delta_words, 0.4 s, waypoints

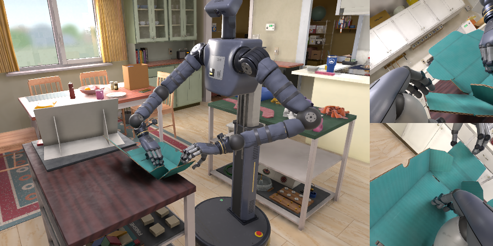R -167 634 1187, 1 100 -3, 70 -3 -71, 96, tips 15 -12 122, 21 104 125, 4 105 125, -13 105 122, -28 103 103. L 4 555 1019, -65 74 -17, 72 67 18, 51, tips 15 -14 124, 21 -80 126, 4 -80 125, -12 -80 121, -28 -83 109. Base. Camera 1468, -1 34 94, 100 2 0

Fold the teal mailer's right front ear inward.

R left 5 up 16 near 5 cw 8 tipright 1t501503502i500502500m499498502r500502500l500501500 L right 13 up 9 near 7 tipaway 0 open 25t500512500i500488500m500488500r500488500l501489498 B500500500
